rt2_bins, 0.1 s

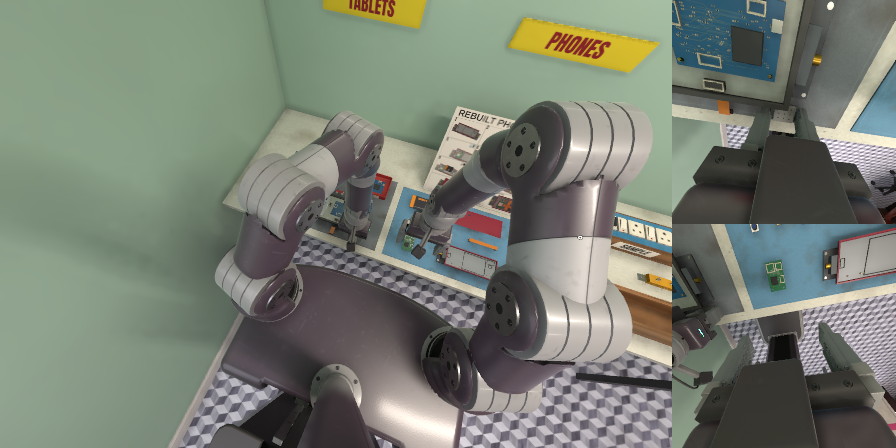R 338 -92 165, 0 0 -100, 0 -100 0, 94. L 354 97 12, 1 0 -100, 0 -100 0, 36. Camera 1 23 842, 41 16 -90, 36 -93 0

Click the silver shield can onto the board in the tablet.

0 128 128 128 128 128 128 0 128 128 128 128 128 128 255
